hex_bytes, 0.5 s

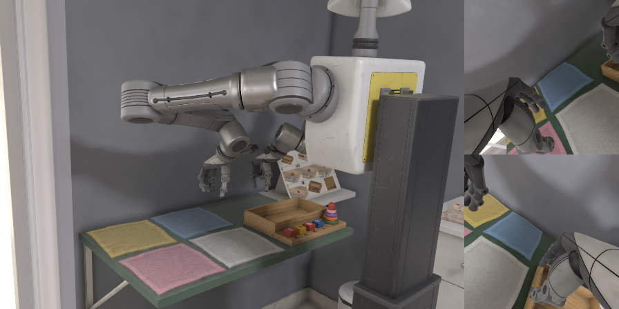R 123 455 1532, 0 100 -1, -60 1 80, 25, tips 14 22 134, 17 81 136, 7 47 81, -11 44 71. L -33 445 1415, 0 100 0, 60 0 -80, 55, tips 13 -16 134, 25 -87 136, 6 -87 135, -11 -87 131. Base. Camera 669, 1 22 98, 100 -4 0

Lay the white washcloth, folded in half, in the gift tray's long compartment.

7FC8008008008008000117C669E7E185D9597EF7FBB22A727F9B3DAEC8048007FF80080080077B800800800800800800800800800800800800800800800
